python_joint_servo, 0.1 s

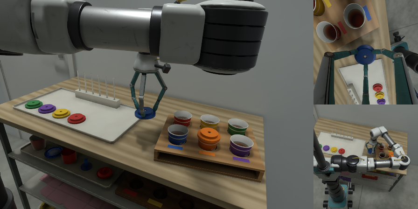R joints 80 92 -80 121 -91 88 86, 344 -389 138, 0 1 -100, -55 83 1, 53, tips 0 -35 199, 27 15 199, -29 17 200. Torso joints 373. Base. Camera -289 -568 478, 88 19 -43, 23 -97 5
arm.servo_j([1.395, 1.603, -1.402, 2.110, -1.582, 1.535, 1.493])
arm.gripper.move(0.053)
arm.move_thumb(0.000, -0.035, 0.199)
arm.move_index(0.027, 0.015, 0.199)
arm.move_middle(-0.029, 0.017, 0.200)
torso.move(0.373)
base.move(0.000, 0.000, 0.000)

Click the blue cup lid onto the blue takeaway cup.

arm.servo_j([1.430, 1.735, -1.397, 2.019, -1.546, 1.565, 1.272])
arm.gripper.move(0.038)
arm.move_thumb(0.000, -0.033, 0.199)
arm.move_index(0.024, 0.015, 0.199)
arm.move_middle(-0.025, 0.015, 0.198)
torso.move(0.372)
